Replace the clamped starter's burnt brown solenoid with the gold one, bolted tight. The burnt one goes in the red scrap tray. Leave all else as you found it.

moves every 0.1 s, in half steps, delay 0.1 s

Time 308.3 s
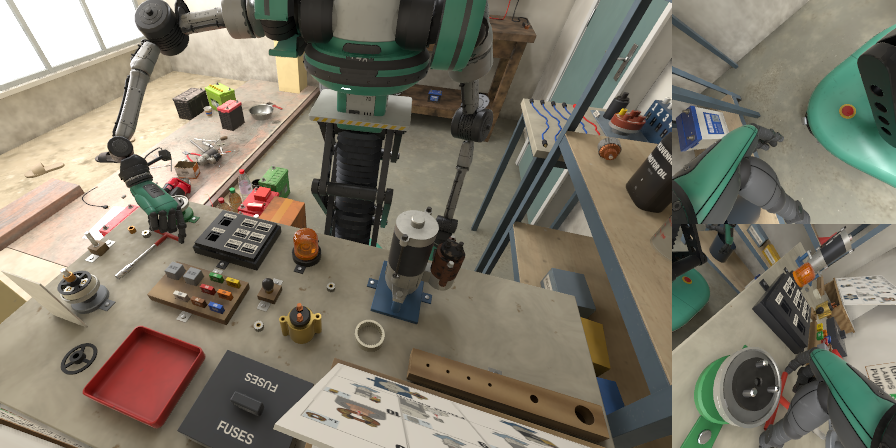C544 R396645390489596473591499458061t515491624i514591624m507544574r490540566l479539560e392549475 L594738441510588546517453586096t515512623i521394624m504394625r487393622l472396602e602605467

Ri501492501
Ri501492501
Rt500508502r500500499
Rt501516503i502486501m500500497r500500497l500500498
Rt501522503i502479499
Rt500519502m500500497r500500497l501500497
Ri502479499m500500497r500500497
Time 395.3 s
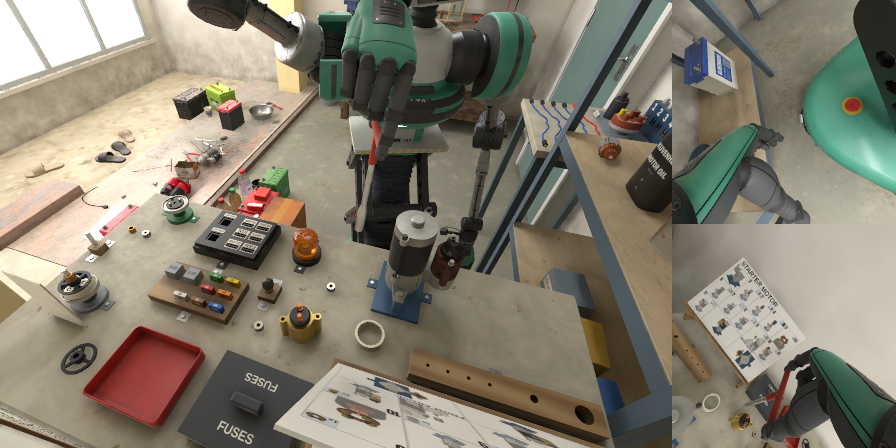C544 R511546339488599488508489401055t515500625i515594626m506545563r490543556l478541551e446524417 L629758462497588547493453588096t515512623i521394624m504394625r487393622l472396602e630625489

R438498504499448508500
R438500504499448508500e455540537
R440500503499448508500
R440498503499448508500
R438498502499448508500
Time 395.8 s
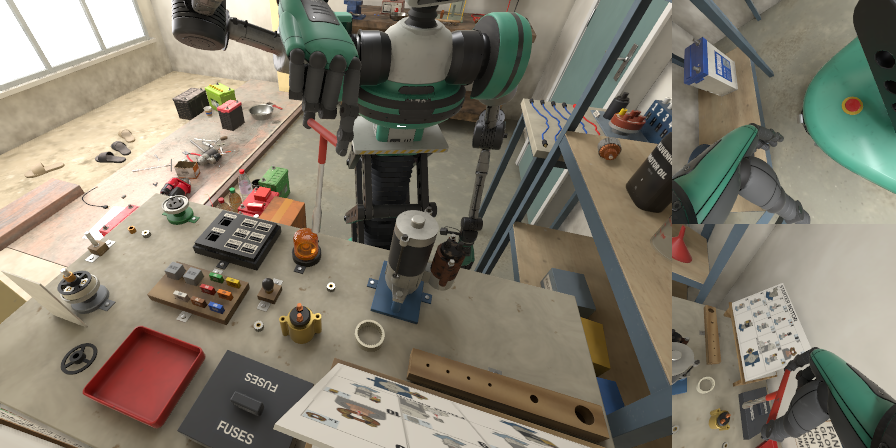C544 R495546339488598482554491417055t515500625i515594626m506545563r490543556l478541551e435536426 L629758462497588547493453588096t515512623i521394624m504394625r487393622l472396602e630625489

R438500502499448508500
R437500503499448508500
R437500503499448508500
R440500503499446508500
R441502502500448510500
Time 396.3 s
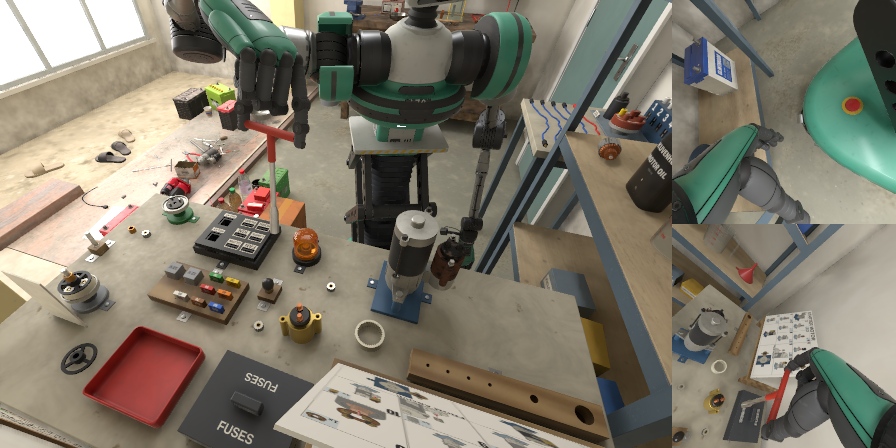C544 R479546340493597476588495452055t515500625i515594626m506545563r490543556l478541551e432541427 L629758462497588547493453588096t515512623i521394624m504394625r487393622l472396602e630625489

R444518502502454509500e505496494
R448538501500464507500e499506498
R456570501498476504500e487528510
R463604501500488503500e480540523
R466622501
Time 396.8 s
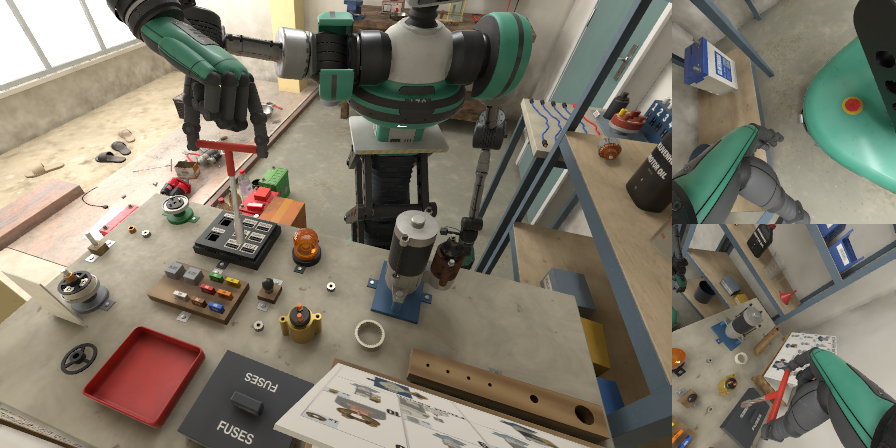C544 R465557340497596474599499484055t515500625i515594626m506545563r490543556l478541551e430546428 L629758462497588547493453588096t515512623i521394624m504394625r487393622l472396602e630625489

R470618500
R481574502
R494524502
hold
hold
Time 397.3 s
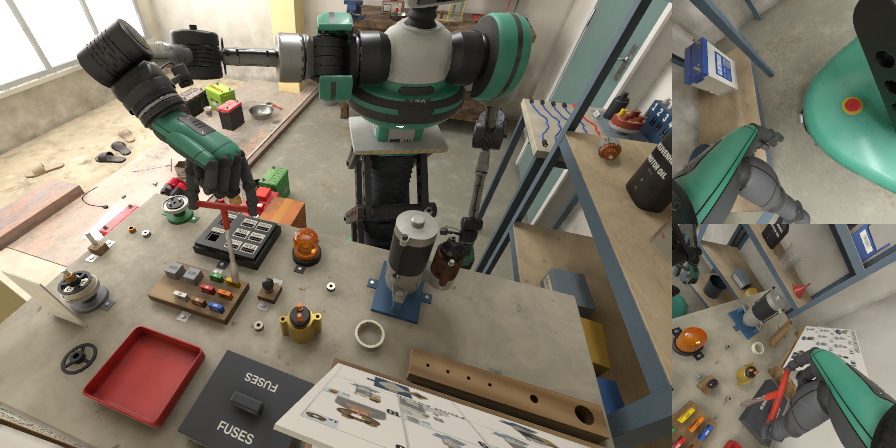C544 R460577340497596474599499485055t516500625i515594626m506545563r490543556l478541551e428552432 L629758462497588547493453588096t515512623i521394624m504394625r487393622l472396602e630625489

hold
hold
R500494500 L499496498
R501478502e500496497 L500482497e499484498
R501460502498500501500e502488496 L502466496e499466498
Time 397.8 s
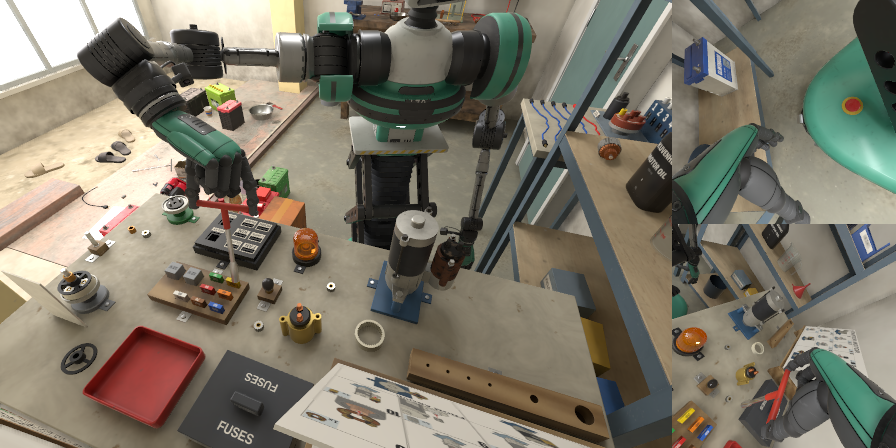C544 R460576340496596474599500485055t516500625i515594626m506545563r490543556l478541551e428551432 L629758461497588547493453588096t515512623i521394624m504394625r487393622l472396602e630624490

R500450503e505478494 L502452496e499454506
R500448503e506480491 L500450503e501454514
R500452500e507478490 L500452503e501456512
R500460497e507476492 L501458502e500460503
R500462497e507478492 L500462500e499462498
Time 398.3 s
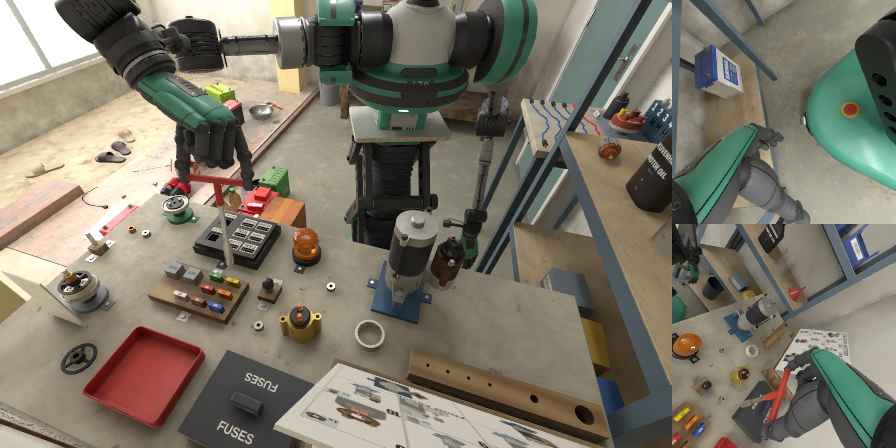C544 R460563341496596473599500485055t516500625i515594626m506545563r490543556l478541551e429545430 L629745461497588547493453588096t515512623i521394624m504394625r487393622l472396602e630612492

R500464500e507482492 L500464503e496462498
R502474499e507486492 L500472503e493466488
R502488499e507500492 L500486503e494480485
R500498500502500499500e505508494 Le497494492
R500502500
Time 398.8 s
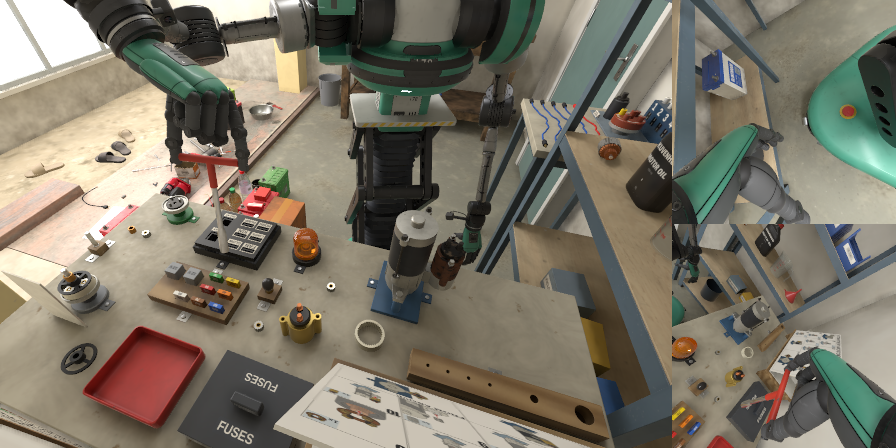C544 R460557340496596473599500485055t516500625i515594626m506545563r490543556l478541551e431544428 L629738462497588547493453588096t515512623i521394624m504394625r487393622l472396602e629605489

hold
hold
hold
B500494493
B500483480
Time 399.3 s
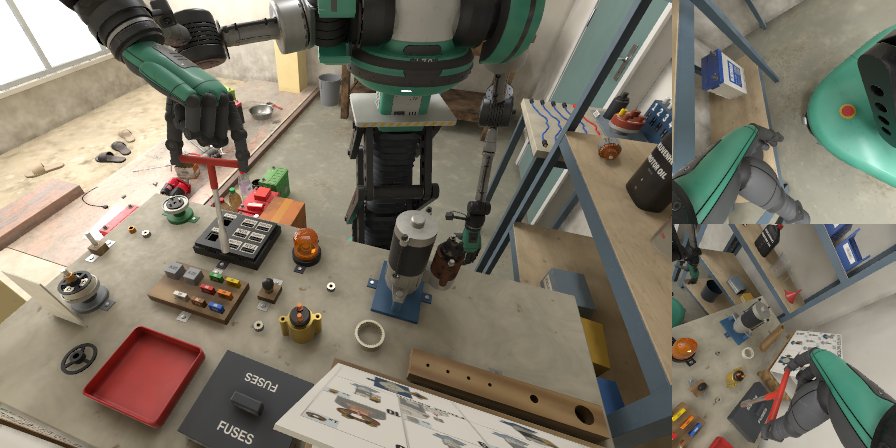C544 R460557340496596474599500485055t516500625i515594626m506545563r490543556l478541551e430544429 L629738462497588547494453588096t515512623i521394624m504394625r487393622l472396602e628606489

B500471466
B500461456
B500455450
B500455448
B500459451
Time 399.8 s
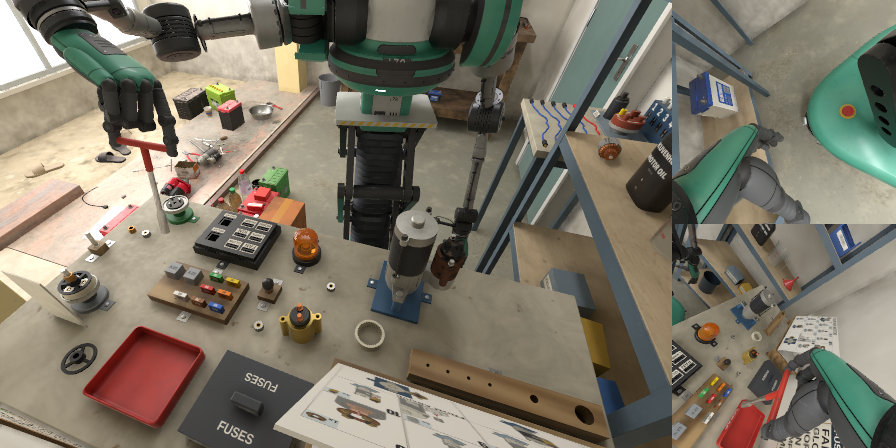C544 R423557354493597475596500470055t516500625i515594626m506545563r490543556l478541551e404544448 L608738449504588547506453588096t515512623i521394624m504394625r487393622l472396602e610606476

B500466459
B500476472
B500489487
hold
hold
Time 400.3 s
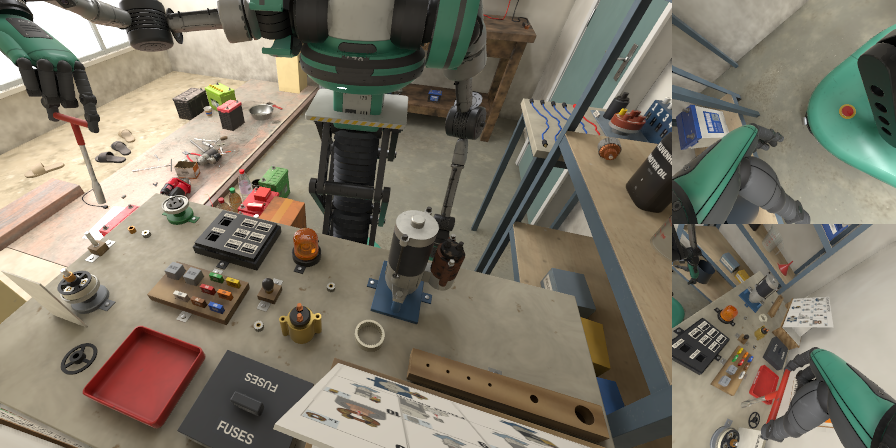C544 R397557369491596475592499460055t516500625i515594626m506545563r490543556l478541551e392544461 L592738443510588546516453587096t515512623i521394624m504394625r487393622l472396602e600606470

hold
hold
hold
hold
hold
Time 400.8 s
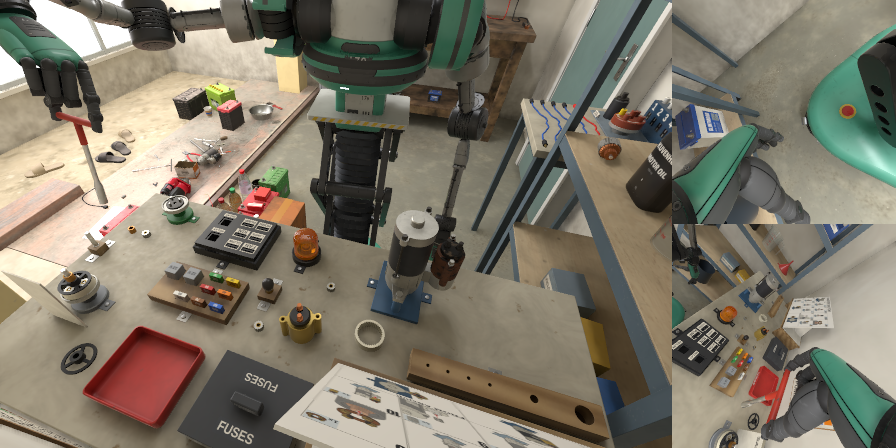C544 R398557368490596476592499460055t516500625i515594626m506545563r490543556l478541551e392544460 L593738443509588546516453587096t515512623i521394624m504394625r487393622l472396602e600606470

hold
R490544490
R474592482
R466614478
R467612477501502502500
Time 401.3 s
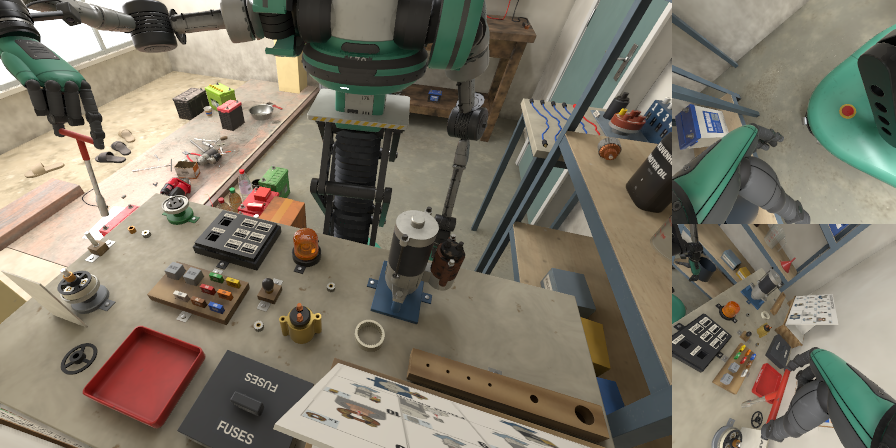C544 R395570366490597476592499460055t516500625i515594626m506545563r490543556l478541551e393548460 L593738443509588546516453587096t515512623i521394624m504394625r487393622l472396602e600606470

R469612476t500528500
R474602479
R484562489
R493520498
hold
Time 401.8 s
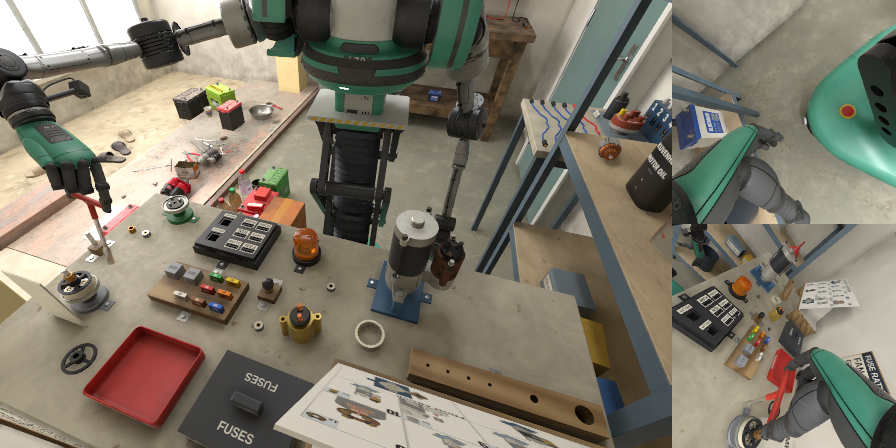C544 R389593361490597477592500460055t515500625i516594626m506545563r490543556l478541551e395554457 L593738442509588547516453587096t515512623i521394624m504394625r487393622l472396602e600606470

hold
hold
R502498499
hold
R502498499
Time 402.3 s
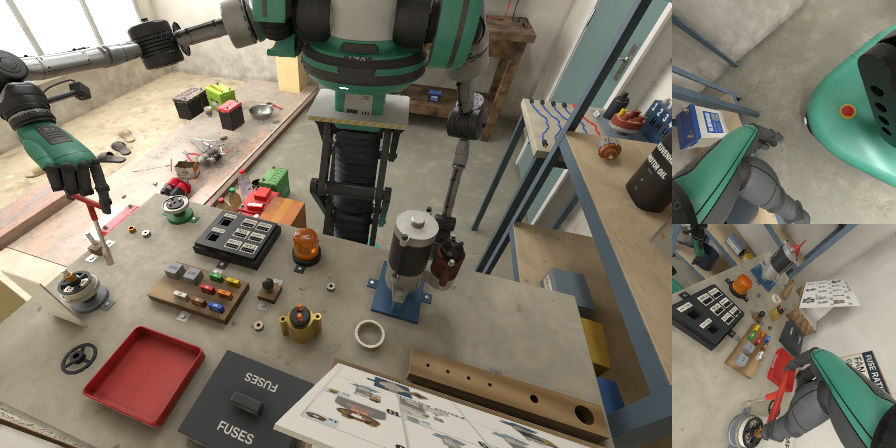C544 R389593361489597476591500460055t515500625i516594626m506545563r490543556l478541551e394554457 L593738443509588546516453587096t515512623i521394624m504394625r487393622l472396602e600606470

hold
hold
R500514503489500506500t501525500i501474500
R498532504476500511500t501521501i501479501e486494551
R499542506472500513500t500517501i500482501
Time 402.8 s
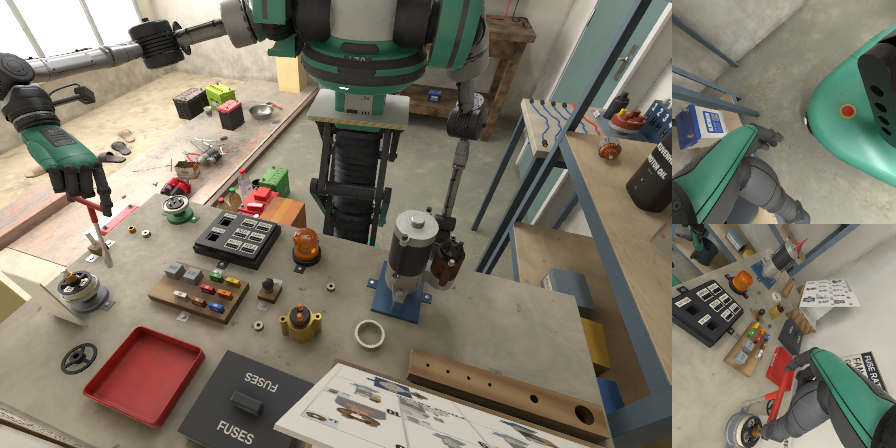C544 R389597360486594469591500460055t515500625i516594626m506545563r490543556l478541551e393554462 L593738442509588547516453587096t515512623i521394624m504394625r487393622l472396602e600606470

R500542507476500511500t500515501i500485501
R501550504485500506500t500513501i500487501
R501554504t500512501i500488501
R506546515502500499500i500489501
R512530529508498497500t500511501
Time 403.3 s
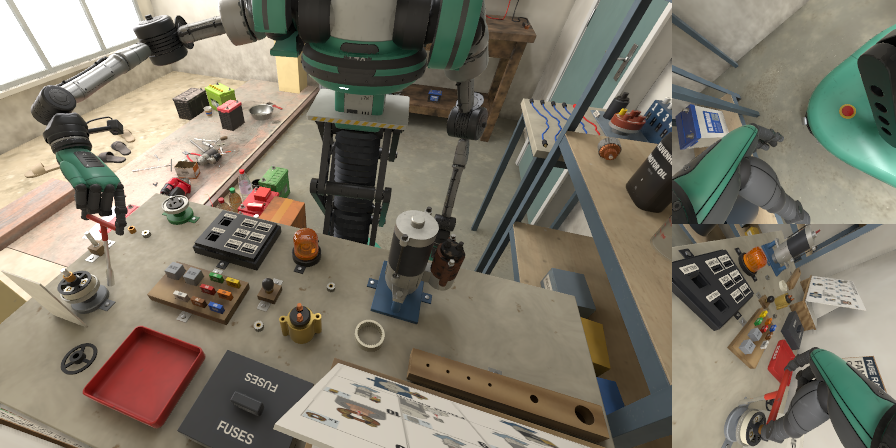C544 R389610362481589459591500459056t515499625i515594626m506545563r490543556l478541551e392554470 L593738442509588547516453587096t515512623i521394624m504394625r487393622l472396602e600606470

R515520536511500494500i500490501
R517516540512500493500
R517520540514500495500t500510501
R518524537512500496500
R517532540508500497500
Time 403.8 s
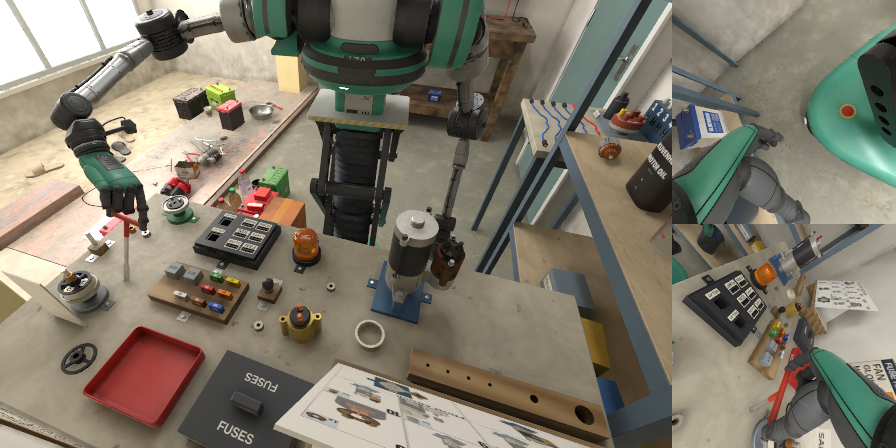C544 R394616373485594468591501459056t515499625i515594626m506545563r490543556l478541551e391552475 L593738443509588546516453587096t515512623i521394624m504394625r487393622l472396602e600606470

R517538540503500498500
R517542540503500498500
R516542538503500498500
R514546532504498499500
R511550527504498499500
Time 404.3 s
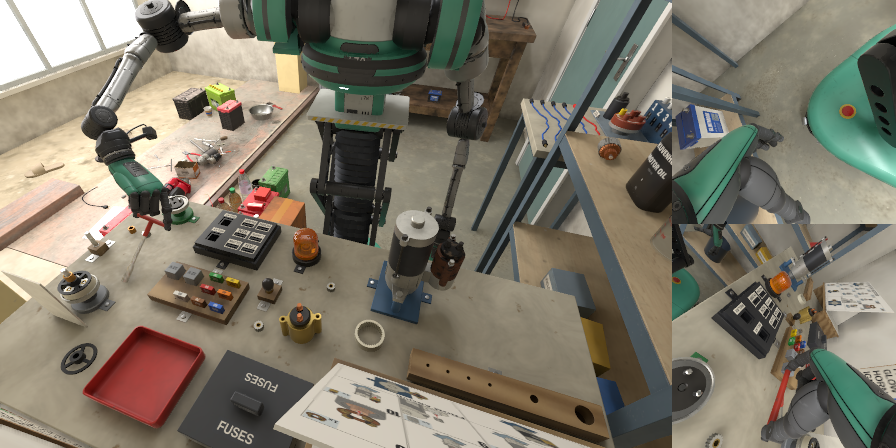C544 R398627383487595471592500460056t515498625i515594626m506545563r490543556l478541551e391549480 L593738443509588546516453587096t515512623i521394624m504394625r487393622l472396602e600606470

R511552524503500498500
R510552523
R509548518502500499500
R505542514
R503534508
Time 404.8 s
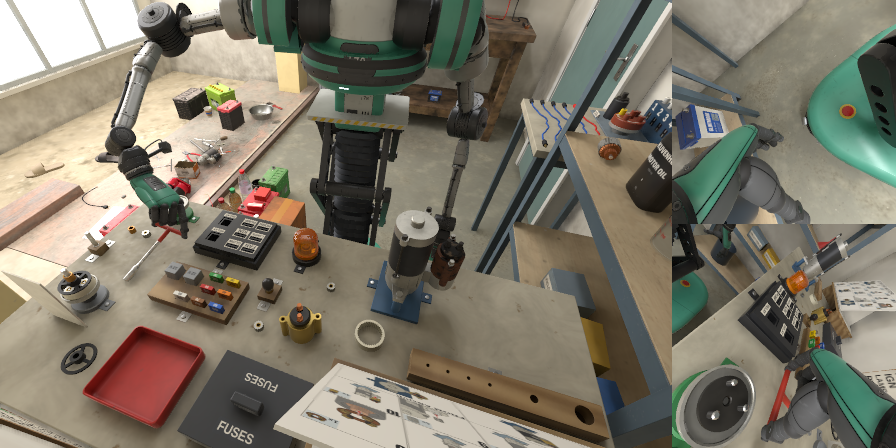C544 R400640389488596473592500460056t515498625i515594626m506545563r490543556l478541551e392552480 L593738443509588546516453587096t515512623i521394624m504394625r487393622l472396602e600606470

R504528505
R502520503
R500514503
R498508501
R500504500501500502500t500510501i501491501
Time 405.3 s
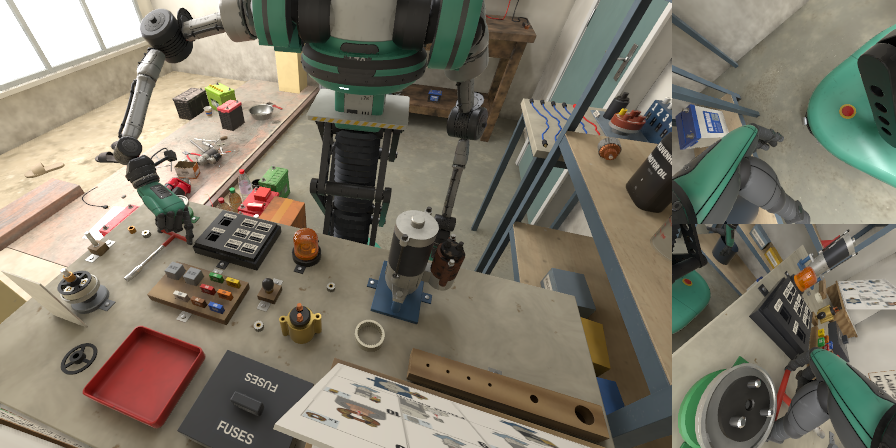C544 R401645389489596473592499460056t515499625i514595626m506545563r490543556l478541551e392555479 L593738443509588546516453587096t515512623i521394624m504394625r487393622l472396602e600606470

hold
R500504500
R499500498500500500500
hold
hold
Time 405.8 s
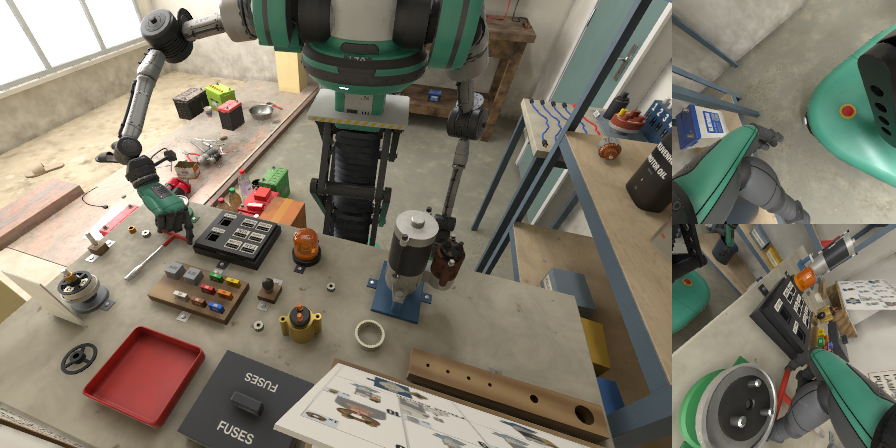C544 R401645389489596473592499460056t515499625i515595626m506545563r490543556l478541551e392555479 L593738442509588546516453587096t515512623i521394624m504394625r487393622l472396602e600606470

hold
R500500500500500500500
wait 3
Rt500509501
Rt500504501i500496501
Rt500499500i500501500
hold
Rt500499500i500501500
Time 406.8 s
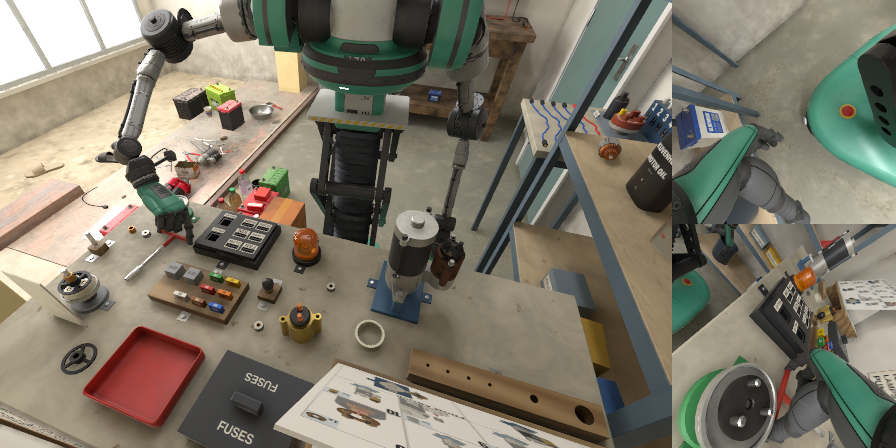C544 R401645389489596473592499460058t515497625i515596626m506545563r490543556l478541551e392555479 L593738443509588546516453587096t515512623i521394624m504394625r487393622l472396602e600606470

Rt500498500i500502500
Rt500497500i500503500
Rt500497499i500504499m500499502r500499501l500499501
Rt500497499i500503499m500499505r500499502l501498503
Rt500497499i500502499m500500506r500498506l501498505
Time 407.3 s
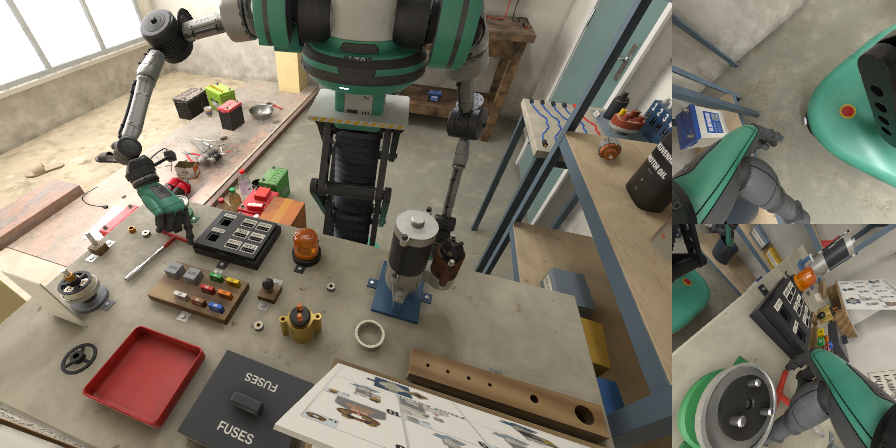C544 R401645389489596473592499460063t515494625i515599626m506545564r490543556l478541552e392555479 L593738443509588546516453587096t515512623i521394624m504394625r487393622l472396602e600606470

Rm500500506r500499504l500499503
Ri500505499m500499505l500500502
Rr500500502l500500502
Rm500499502l500500503
Rm500500502r500500502l501500502
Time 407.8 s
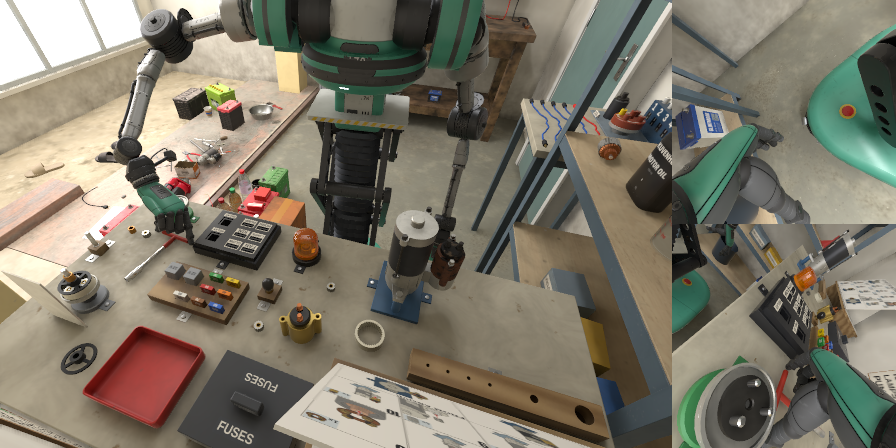C544 R401645389489596473592499460066t515492624i515602625m506543572r490541562l478539556e392555479 L593738443509588546516453587096t515512623i521394624m504394625r487393622l472396602e600606470

Rt500499500r500500502l501500502
Rr500500502
R500494500m500500501r500500502
R501488502501500502500l500500501
R501470502r500499501
R500448500r500499501
